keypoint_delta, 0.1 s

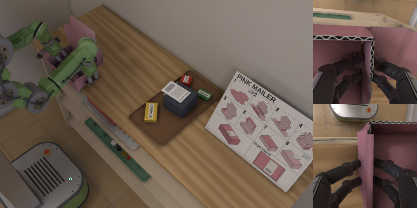R -340 1214 1076, -19 97 18, -69 -26 68, 18, tips 18 -13 144, 18 21 146, -18 21 146, -18 -13 144. L -497 1228 1231, 14 96 25, -73 -7 68, 6, tips 19 11 146, 18 -11 145, -18 -14 147, -18 14 147. Base. Camera 2110, 0 80 60, 100 0 0

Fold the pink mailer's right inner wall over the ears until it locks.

R516503486466489535489491512t500505498i500479492m500479492r500511496 L497511499490498508505500494t500503501i500492505m500499500r500501500
